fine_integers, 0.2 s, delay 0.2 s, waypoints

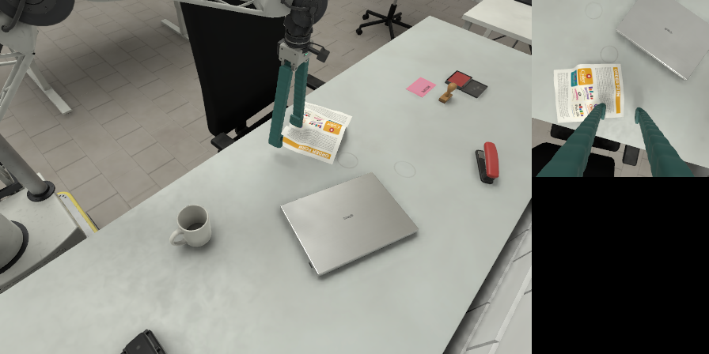R 476 900 817, 0 0 -100, 15 -99 0, 96. Camera 943 306 1535, -41 45 -79, 70 71 4
47576,89998,81719,-31298,-2421,30,9641

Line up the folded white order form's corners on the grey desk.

47819,90905,83984,-30599,-6991,28,6041
